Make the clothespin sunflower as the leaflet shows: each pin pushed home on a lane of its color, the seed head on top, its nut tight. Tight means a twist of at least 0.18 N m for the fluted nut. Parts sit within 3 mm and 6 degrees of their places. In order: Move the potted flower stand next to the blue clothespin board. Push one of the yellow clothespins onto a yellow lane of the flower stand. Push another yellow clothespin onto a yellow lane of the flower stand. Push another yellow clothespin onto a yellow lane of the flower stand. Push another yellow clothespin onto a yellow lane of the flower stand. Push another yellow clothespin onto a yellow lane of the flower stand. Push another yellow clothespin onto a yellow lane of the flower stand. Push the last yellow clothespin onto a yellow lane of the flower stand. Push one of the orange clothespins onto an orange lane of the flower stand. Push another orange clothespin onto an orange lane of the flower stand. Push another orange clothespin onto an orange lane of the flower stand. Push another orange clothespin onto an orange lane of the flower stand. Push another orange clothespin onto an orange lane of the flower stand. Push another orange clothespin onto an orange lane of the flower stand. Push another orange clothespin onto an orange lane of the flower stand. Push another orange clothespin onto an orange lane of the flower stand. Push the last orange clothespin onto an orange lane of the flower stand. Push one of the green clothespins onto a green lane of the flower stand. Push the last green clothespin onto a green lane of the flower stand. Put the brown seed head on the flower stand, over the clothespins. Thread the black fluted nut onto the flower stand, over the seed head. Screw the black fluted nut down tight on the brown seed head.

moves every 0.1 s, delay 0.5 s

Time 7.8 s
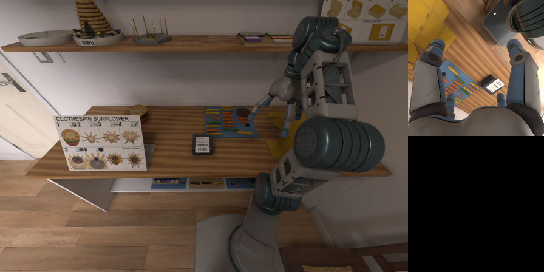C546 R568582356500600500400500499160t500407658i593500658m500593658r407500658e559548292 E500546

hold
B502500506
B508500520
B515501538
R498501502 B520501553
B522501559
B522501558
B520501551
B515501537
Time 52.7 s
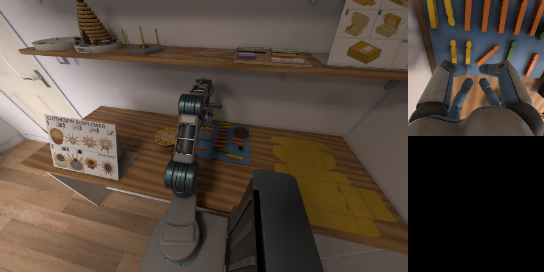C544 R502647437500600499418500443028t500477657i523500658m500524657r477500657e488573367 E422544

hold
R499507500t500505500i494500500m500495500r505500500
R500513500
R500511500t500505500i494500500m500495500
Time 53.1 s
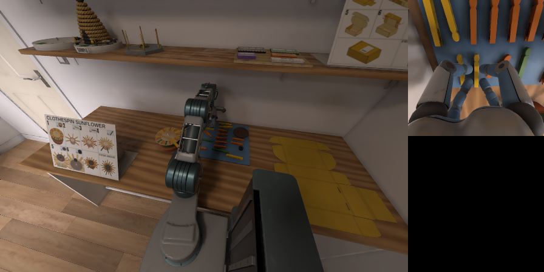C544 R508654441500600500413500450028t500477657i523500658m500524657r477500657e492579372 E422544

R500505500t500505500i494500500m500495500r505500500
Rt500505500i494500500m500495500r505500500
Rt500505500i494500500m500495500r505500500
Rt500505500i494500500m500495500r505500500
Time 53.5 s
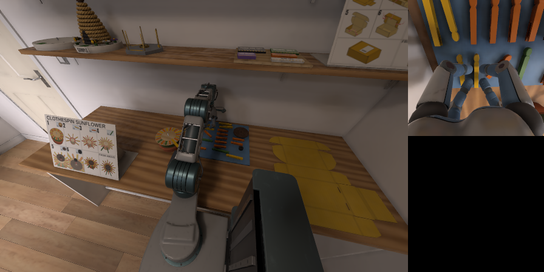C544 R507655441500600500413500450027t500477658i522500658m500523657r477500657e492579372 E422544

Rt500501500i494500499m500495500r505500500
Ri498500499m500495500r501500500
Rt500505497i492500496m500495497r505500497
Rt500510495i486500492m500489493r512500493
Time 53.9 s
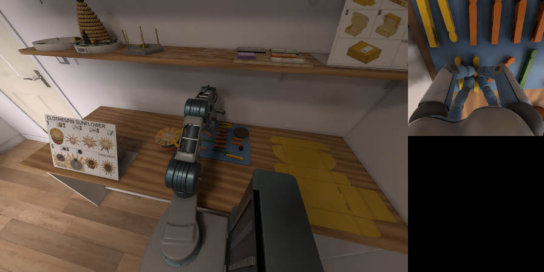C544 R508658441500600500413500450014t500484658i515500658m500517658r484500657e492580372 E422544

R500501500t500514493i479500488m500482489r519500489
Rt500515492i478500487m500481488
Rm500481489r519500489
R500499500
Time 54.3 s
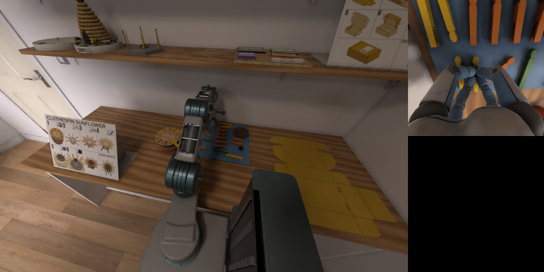C544 R508658441500600500413500450009t500485658i513500659m500513659r486500658e492579372 E422544

R500490499
R497478499500502500500
R486467494500507500500
R473461489500514500500
R462465484500526500500
R455473481499537500500
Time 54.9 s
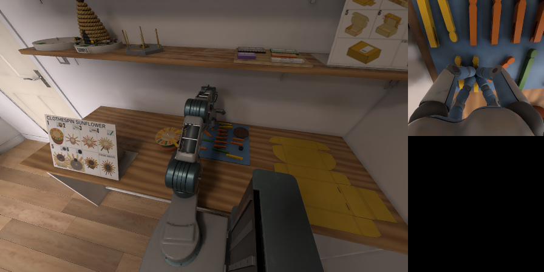C544 R508658441500600500413500450008t500486658i513500659m500513658r486500658e492579372 E422544

R451481479499542500500
R450485478500544500500
R450488478500545500500
R450490479499545501500
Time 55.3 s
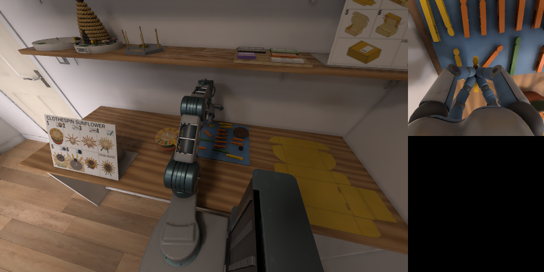C544 R502646439500600501408501460008t500486658i513500659m500513658r486500658e488573368 E422544

R450492479499544501500
R450492478499544500500
R450493478499545500500
R449495479499545500500
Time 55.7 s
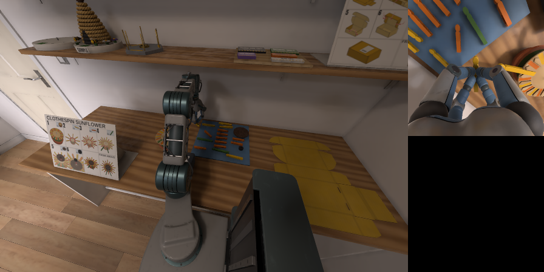C544 R482636430501600501402500518008t500486658i512500659m500513658r486500658e474564358 E422544

R449496479500544500500
R449497478500544500500
R449498478500545501500
R449500478500544501500
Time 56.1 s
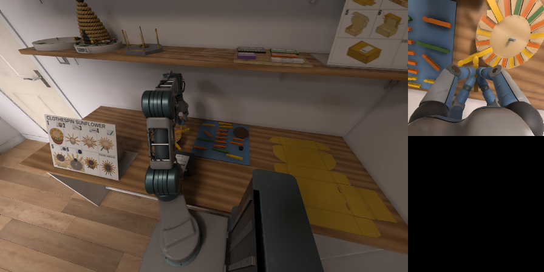C544 R460632421500600500434500575008t500486658i512500659m500513658r486500658e460559349 E422544

R449502478500541500500
R449504479500535500500
R457511482500523501500
R468518486500511501500
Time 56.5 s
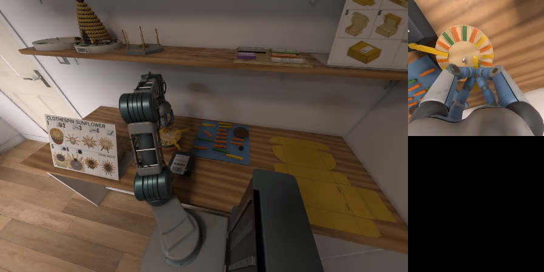C544 R438630412501600500494500600008t500486658i512500659m500513658r486500658e448557341 E422544

R483520492500504500500
R494519497
R499512500500500501500
R500504500500500501500
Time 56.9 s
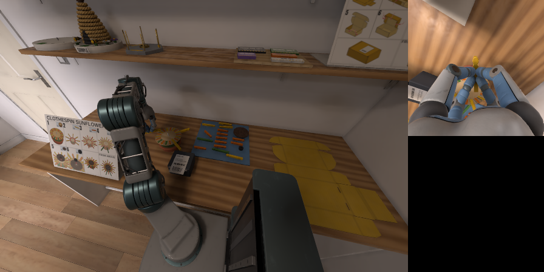C544 R416631402500600500552500585008t500486658i512500659m500513658r486500658e437557334 E422544

hold
R500499500
Rt500513493i480500488m500483490r518500490
R502499500499500500500t500511494i483500490m500486492r515500492
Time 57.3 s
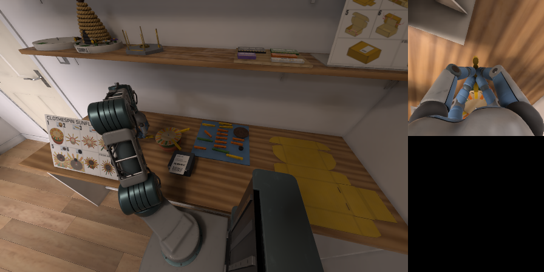C544 R407639398501600500561500579008t500486658i512500659m500513658r486500658e432558333 E422544

R504500500t500510495i485500492m500488493r513500493
R507500501t500509496i487500493m500490494r511500494
R509500501t500508496i488500494m500491495r510500495
R511500502i489500494r509500495
R513500502t500507497m500492496
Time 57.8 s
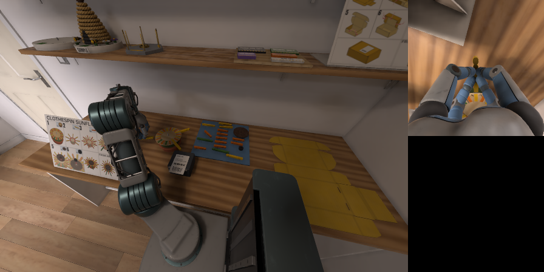C544 R407640398500600500561500579008t500486658i513500659m500513658r486500658e433559333 E422544

R514500502i490500495r508500496
R514499502m500493496
R512499502
R509499501
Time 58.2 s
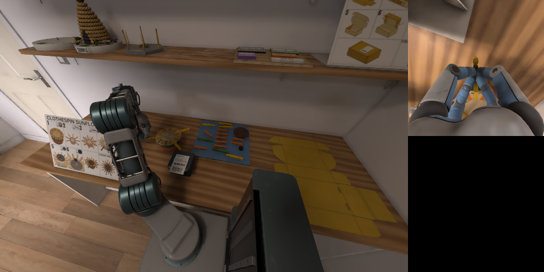C544 R409640399500600499561501579009t500486658i513500659m500513658r486500658e434558333 E422544

R507499501
Rm500493497
R503499501r507500496
Ri491500495
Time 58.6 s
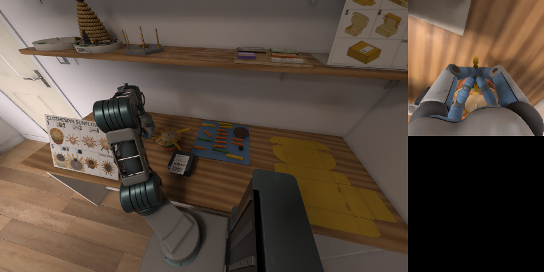C544 R415640399499600499561501579009t500486658i513500659m500513658r486500658e436558333 E422544

hold
hold
Rt500505497i492500496m500495497r506500497
R501497500t500499498i500500497m500501498r500500498
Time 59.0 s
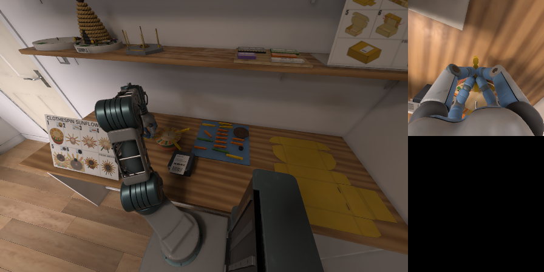C544 R418640400499600499561501579009t500486658i513500659m500514658r486500658e438557333 E422544

R504489499t500493499i508500498m500508499r493500499
R511481498t500491500i511500499m500510500r491500500
R528482494500501500500r491500501
R545487492499503500500
R558492489499505500500
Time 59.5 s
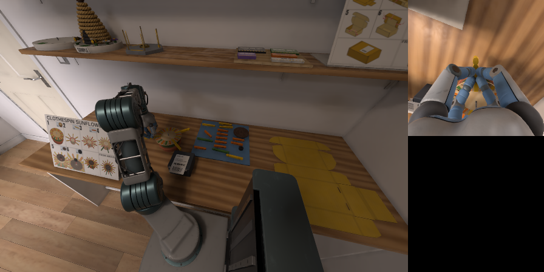C544 R418640400499600499561501579009t500486658i513500659m500513658r486500658e438557333 E422544

R563498488500506500500
R565503488500507499500
R565506488500508499500
R565509488500509499500
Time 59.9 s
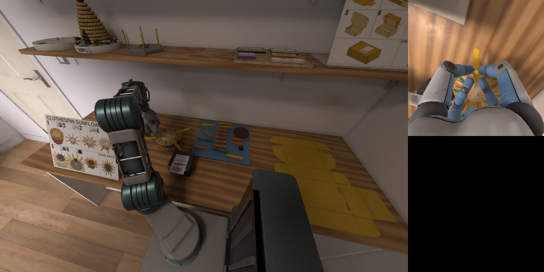C544 R424634399500600499561501579025t500478658i521500657m500522657r479500657e441555330 E422544

R565510488500509499500
R564512488499508499500
R564513489499508500500
R564513488500508500500
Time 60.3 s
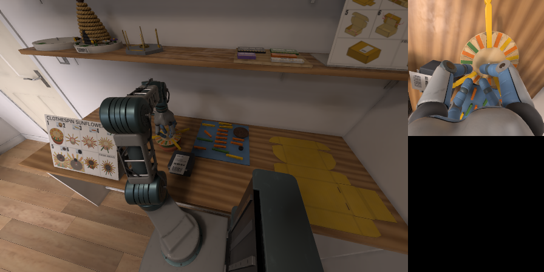C544 R450633394499600500568501574028t500477658i524500657m500524657r477500657e450551324 E422544

R564513488500508499500
R564513488500508499500
R564513489500508499500
R565513488500508499500
